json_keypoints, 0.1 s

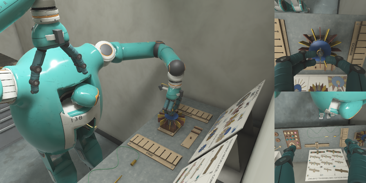R 270 -140 436, 0 1 -100, 0 100 1, 126, tips 0 -75 146, 12 74 147, -12 74 147. L 388 331 101, -2 2 -100, 4 100 2, 20, tips 0 21 129, 12 -17 130, -12 -17 130. Base. Camera 742 -399 660, -54 69 -48, 79 61 -2
{"right": {"points": [270.3, -140.5, 555.6, 270.4, -212.8, 435.1, 270.6, -66.7, 436.1], "thumb": [0.0, -74.9, 145.6], "index": [11.5, 73.6, 146.7], "middle": [-11.5, 73.6, 146.7]}, "left": {"points": [389.4, 329.0, 220.7, 388.4, 351.3, 101.1, 386.8, 310.8, 100.4], "thumb": [0.0, 20.6, 129.4], "index": [11.5, -16.9, 130.3], "middle": [-11.5, -17.2, 130.4]}, "base": [0.0, 0.0, 0.000]}

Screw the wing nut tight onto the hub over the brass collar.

{"right": {"points": [270.1, -140.6, 555.8, 270.2, -212.9, 435.3, 270.4, -66.8, 436.3]}, "left": {"points": [389.5, 329.6, 210.0, 388.3, 350.1, 90.3, 387.1, 312.6, 89.8], "thumb": [0.0, 18.7, 129.4], "index": [11.5, -17.1, 130.2], "middle": [-11.5, -16.5, 130.4]}, "base": [-0.1, 0.2, 0.000]}
